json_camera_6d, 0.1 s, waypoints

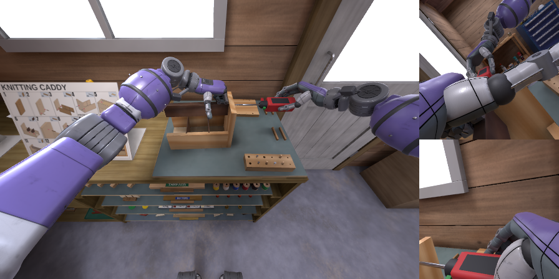R 265 -140 528, -74 33 59, -4 -89 44, 36, tips 15 20 124, 20 71 125, 4 71 125, -13 71 121. L 54 -124 548, 41 54 74, -91 28 30, 7, tips 123 -19 42, 23 -45 60, 5 -37 64, -10 -38 59. Base. Head 0 49. Camera 500, 0 -66 -75
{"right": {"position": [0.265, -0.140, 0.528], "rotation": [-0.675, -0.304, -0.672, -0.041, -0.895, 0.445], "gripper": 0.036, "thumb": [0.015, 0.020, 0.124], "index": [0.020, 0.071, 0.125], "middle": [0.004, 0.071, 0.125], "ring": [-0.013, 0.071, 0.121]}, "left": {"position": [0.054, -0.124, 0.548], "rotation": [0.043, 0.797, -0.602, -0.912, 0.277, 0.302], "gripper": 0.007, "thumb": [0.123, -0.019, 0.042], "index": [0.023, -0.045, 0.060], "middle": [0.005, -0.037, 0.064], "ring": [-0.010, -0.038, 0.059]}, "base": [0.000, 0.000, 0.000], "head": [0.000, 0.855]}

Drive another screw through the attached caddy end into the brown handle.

{"right": {"position": [0.264, -0.141, 0.528], "rotation": [-0.675, -0.305, -0.672, -0.039, -0.894, 0.445], "gripper": 0.022, "thumb": [0.019, 0.059, 0.110], "index": [0.020, 0.049, 0.119], "middle": [0.004, 0.061, 0.122], "ring": [-0.013, 0.066, 0.120]}, "left": {"position": [0.052, -0.116, 0.556], "rotation": [0.043, 0.796, -0.604, -0.914, 0.275, 0.298], "gripper": 0.008, "thumb": [0.123, -0.018, 0.042], "index": [0.022, -0.044, 0.063], "middle": [0.008, -0.041, 0.060], "ring": [-0.010, -0.037, 0.059]}, "base": [0.000, 0.000, 0.001], "head": [-0.002, 0.852]}
